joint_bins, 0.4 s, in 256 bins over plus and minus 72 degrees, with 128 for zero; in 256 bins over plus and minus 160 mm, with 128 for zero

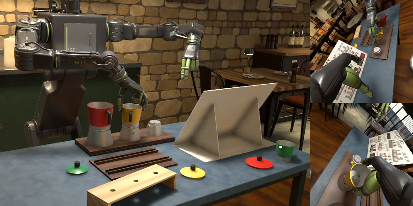R joints 77 25 -84 89 87 -54 -17, 490 24 145, 0 0 -100, 23 97 0, 76, tips 15 3 124, 24 94 126, 6 94 125, -10 40 60, -21 40 54. L joints 87 80 -80 101 109 -65 -31, 451 350 252, 0 0 -100, -64 76 0, 96, tips 16 11 123, 23 -105 124, 6 -105 126, -10 -40 66, -22 -39 60. Torso joints 473. Base. Camera 1705 -847 567, -75 61 -26, 62 78 6

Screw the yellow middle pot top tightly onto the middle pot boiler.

128 127 123 148 71 113 228 161 128 128 128 128 128 128 128 128 128 128 129 126 128 129 126 128 128 128 128 128 128 128 255 128 128 128 128 128 128 128 128 128 128 128 128 128 128 128 128 128 128 128
